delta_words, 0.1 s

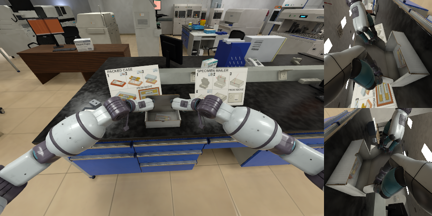R 102 472 546, 2 66 75, -97 -16 17, 0, tips 22 44 152, 30 60 153, 6 65 153. L -100 469 536, -10 66 74, -95 15 -26, 0, tips 21 -45 153, 30 -59 154, 6 -69 152. Base. Camera 623, 0 67 74, 100 0 0

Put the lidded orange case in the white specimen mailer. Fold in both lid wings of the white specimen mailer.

R right 1 down 19 near 11 tipaway 9 ccw 1 tipright 1t506525490i499483491m500496498 L down 17 near 11 tipaway 9 cw 1 tipleft 1t509473489i498521489m500502499 B500500500
